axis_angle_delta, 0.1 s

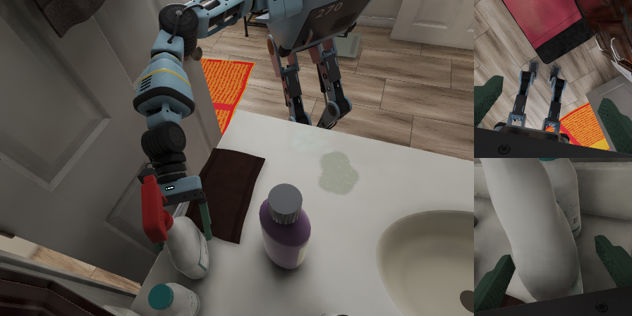R 647 -725 84, 87 -18 -46, -21 -98 -1, 93. L 401 -1 265, 0 0 -100, 0 -100 0, 110. Camera 870 -619 620, -55 10 -83, 37 92 -13

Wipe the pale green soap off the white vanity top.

right position: -1.2 0.2 0.4; rotation: -0.11 0.99 -0.02 0.7
left position: 0.0 0.0 0.0
